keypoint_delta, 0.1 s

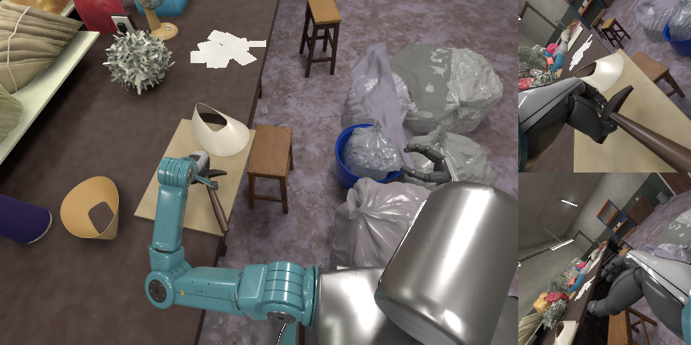R 367 609 374, -90 -3 44, 44 3 90, 56, tips 15 12 124, 21 82 126, 4 83 125. L -221 711 398, -9 100 -1, -7 -2 -100, 27, tips 14 -27 124, 21 -72 125, 4 -66 125. Camera 785, -5 87 49, 100 6 0

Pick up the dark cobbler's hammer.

R494501503502502501492501489t500503500i500496500m500495500 L507498500510501508494501479t503470488i499521494m501508497
